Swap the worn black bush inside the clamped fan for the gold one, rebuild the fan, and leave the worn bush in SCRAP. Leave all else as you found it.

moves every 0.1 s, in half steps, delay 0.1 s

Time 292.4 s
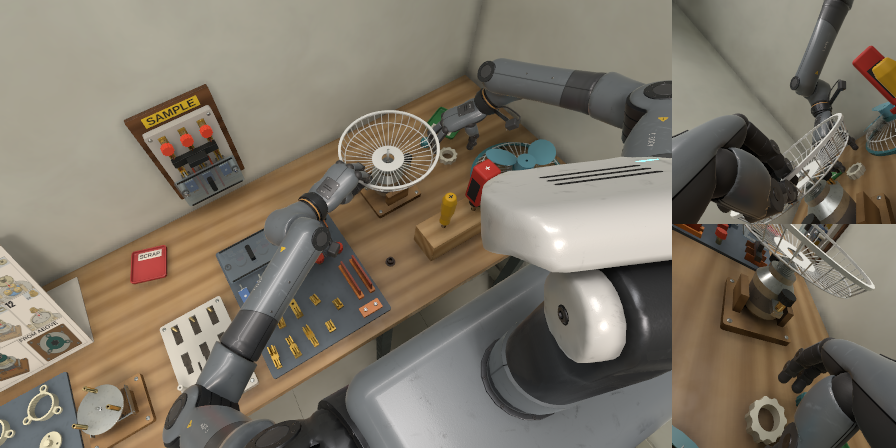C560 R556719434500600500400500504072t517502624i528590624m506591624r487540566e610628366 L496693386539574554450567445000t517458623i524446624m506449624r486457557e434670264

hold
hold
L500500496
L500502494500498500500
L498506496
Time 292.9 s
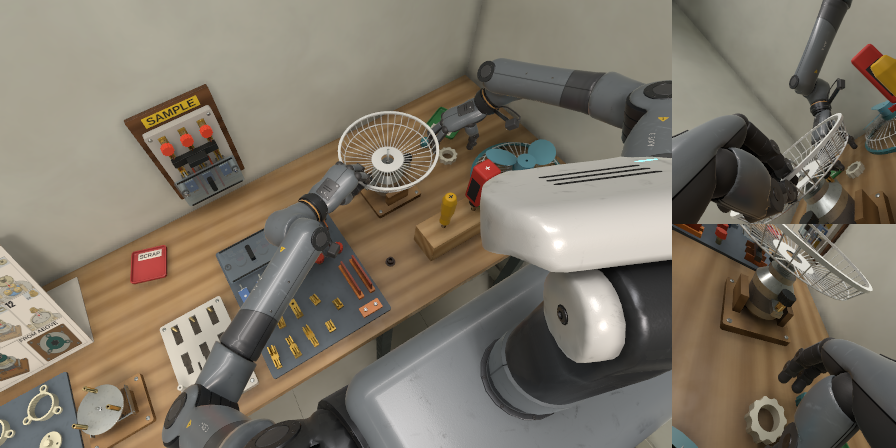C560 R556719434500600500400500504072t517502624i528590624m506591624r487540566e610628366 L495693386539574554450567445000t517458623i524446624m506449624r486457557e434670264

L500506498500500500500
L500508500
L502508502
L502506502
L502508502
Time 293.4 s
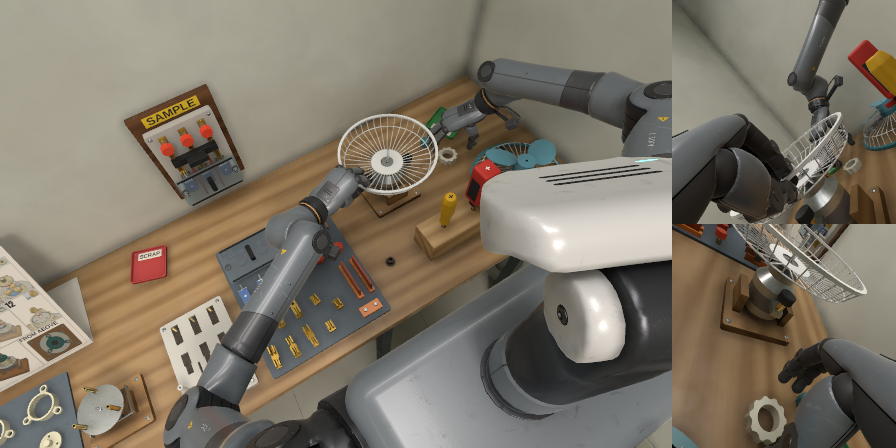C560 R556719434500600500400500504072t517502624i528590624m506591624r487540566e610628366 L495695386538575554450566444000t517458623i524446624m506449624r486457557e435670264

L502516500
L502522500
L500516500
hold
hold
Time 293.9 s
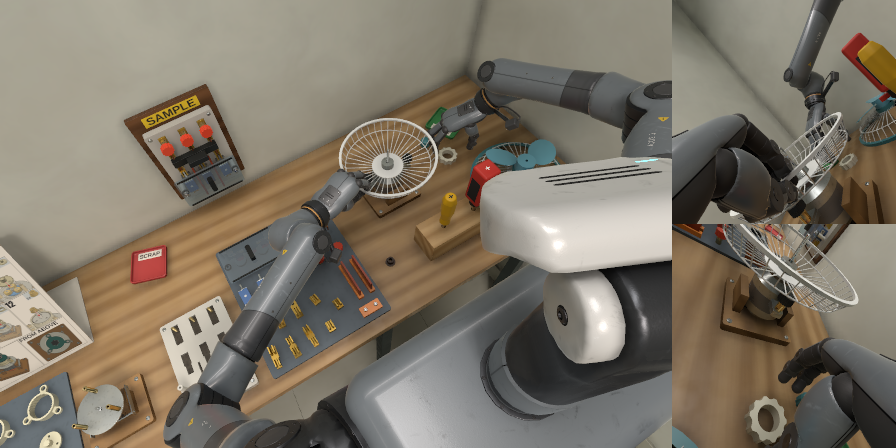C560 R556719434500600500400500504072t517502624i528590624m506591624r487540566e610628366 L496699386539575554450566444000t517458623i524446624m506449624r486457557e434670265

hold
Re502508500
Re509522489
Re511534485
Re509538485
Re507540483
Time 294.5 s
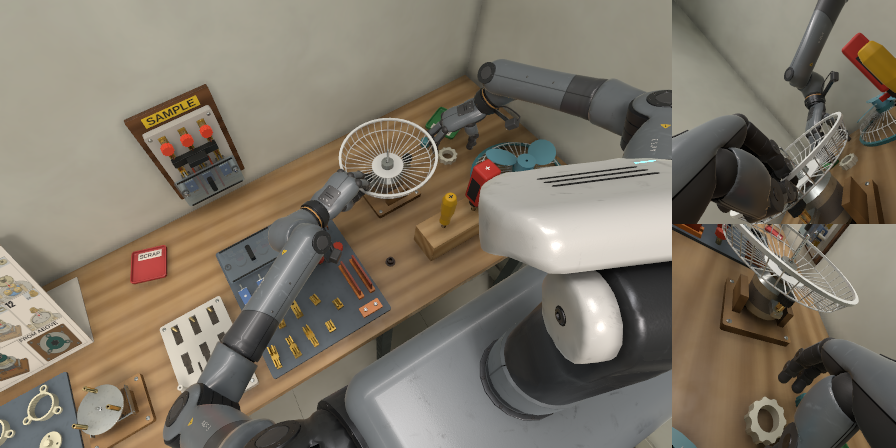C560 R556719434500600500400500504072t517502624i528590624m506591624r487540566e612632364 L496699386539575554450566444000t517458623i524447624m506449624r486457557e434670265

R498500500e505542482
Re501544482
Re497546482
Re492548481
Re489550481
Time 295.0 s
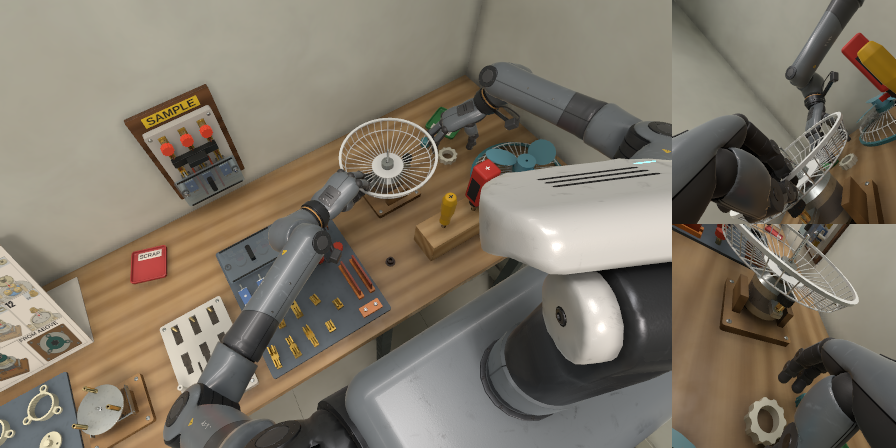C560 R556719434500600500400500504072t517502624i528590624m506591624r487540566e612644359 L496699386539575554450566444000t517458623i524447624m506449624r486457557e434670265

Re485550481
Re479548482
Re479540486
hold
hold
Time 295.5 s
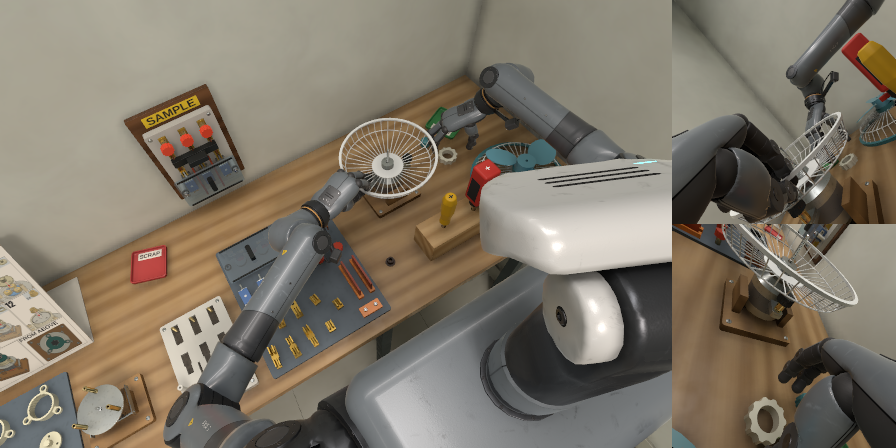C560 R556719434500600500400500504072t517502624i528590624m506591624r487540566e608657354 L496699386539575554450566444000t517458623i524447624m506449624r486457557e434670265

hold
R498502500t500501500i500498500m500499500 Lt509456470i497529481m501527480
R496518502t500506500i499493500m500494500 Lt504476490i499515493m500514492
R492536505t500512500i499488500m500488500 L500502500t500501500i500501500m500501500
R492540505500498500500t500512500i499487500m500488500 Li500499500m500499500
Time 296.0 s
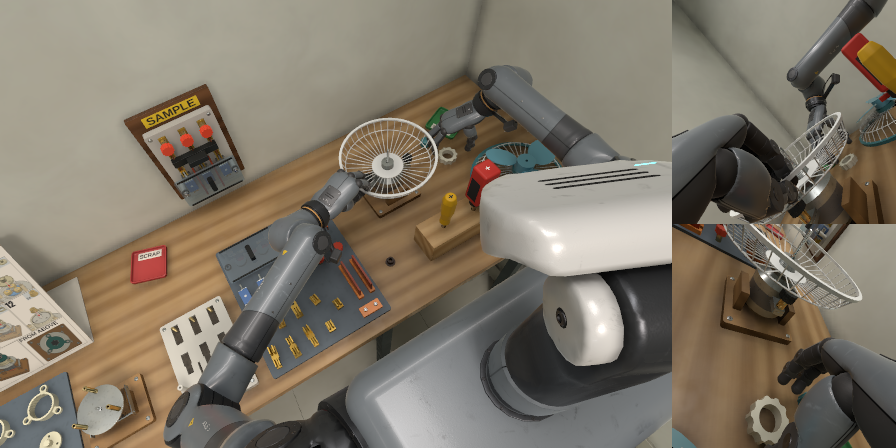C560 R556722434500600500400500504065t517506624i527586624m506587624r487540566e607658354 L496699386539575554450566444000t517459623i524446624m506449625r486457557e434671265

R492536503t500511500i499489500m500488500 Lt500501500i500498500m500498500
R496522502t500509500i500495500m500495500 Lt500501499i500498499m500498499
Rt500497500i500501500m500495500 Lt500502499i500497499m500497499
Rt501503500i500498500m500499500 Lt500509500i501490500m500489499r500502504
Rt501509499i500495500m500496499r500500497 L500498500t500515501i501484501m500484500r500501505
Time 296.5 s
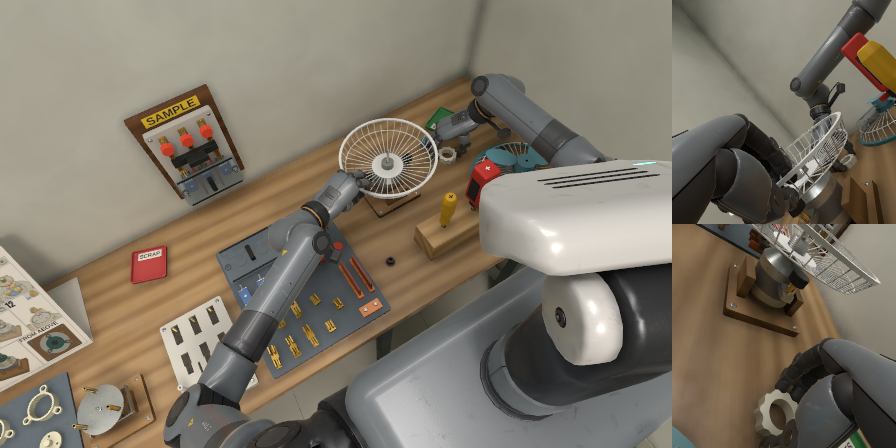C560 R554728435500600500400500503046t516514624i526576625m506575625r487540566e602659356 L496700386539574554450567444002t517462623i525442623m506445624r486457557e434670265

Rt501517497i499492499m500495498 L498480496t500518501i502482501m500482500r500501505
Rt501515498r500500497 L493462490i501489500r500501505
Rt501517497i499490498m500491498r500500497 L491454489i500497500m500494500r500501505
Rr500500497 L491454489r500501504
Rr500500497 L489452487
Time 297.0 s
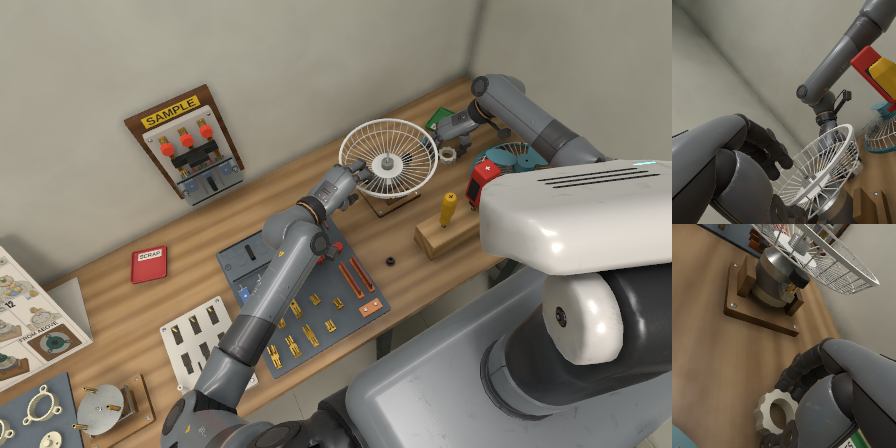C560 R555728435500600500400500503042t517516624i526574625m506575624r487540562e602659356 L494691384539574554450566444039t517481624i526425624m506425624r487459565e434670262

Rr500500497 L483454483
L464456471498500498500
Rr500501498 L445460458498500496500e458466455
L430468449500502494500e454458443
L424474446500502494500
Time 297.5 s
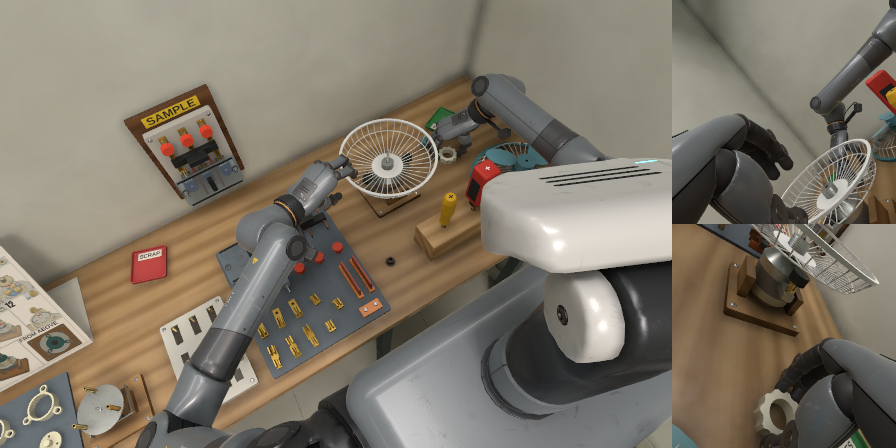C560 R555728435500600500400500503042t516516624i526574625m506575624r487541558e602659356 L484680376540574554452567443039t517481624i526425625m506425624r487460567e427666255

Rr500501498 L426482448498500496500
L432490451498500496500
L451506464
L470518478
L485514491
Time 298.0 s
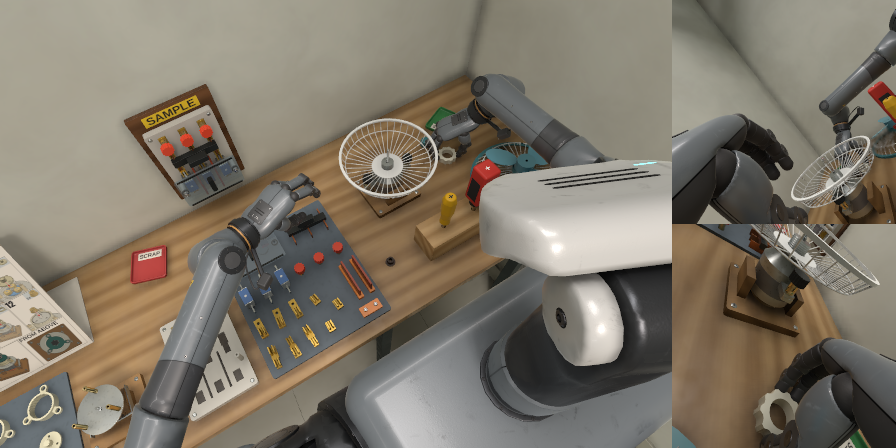C560 R554728435500600500400500503042t516516623i526574625m506575624r486542556e602659356 L467678364542573553454568443039t517482624i526425625m506425624r487460567e421659239

hold
hold
L500500500
R500496500
R500478500
R500456500
